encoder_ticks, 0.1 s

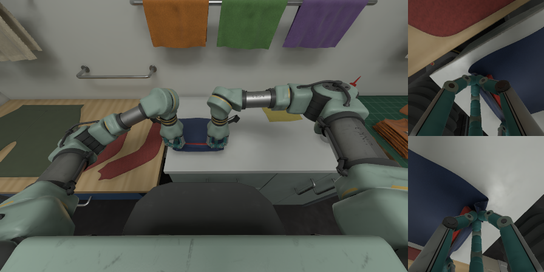R joints 87 22 -98 105 -125 98 53, 455 -57 461, 0 0 -100, -100 -1 0, 1, tips 0 -6 147, 8 7 147, -7 6 147. L joints 62 29 -64 110 124 -138 -55, 452 126 462, -1 0 -100, 100 1 -1, 0, tips 0 6 147, 5 -3 147, -10 -7 147. Torso joints 344. Base. Head 0 52. Camera 102 0 970, 62 0 -79, 0 -100 0
3037,2300,927,3242,624,3158,2654,1,0,-6,147,8,7,147,-7,6,147,2756,2380,1320,3297,3455,473,1428,0,0,6,147,5,-3,147,-10,-7,147,344,0,0,2048,2046,2636

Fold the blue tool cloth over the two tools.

3034,2298,925,3228,624,3153,2645,11,0,12,136,-13,-8,132,12,-7,132,2751,2376,1325,3284,3445,474,1414,14,0,-12,136,-15,9,132,13,8,132,344,0,0,2048,2046,2636
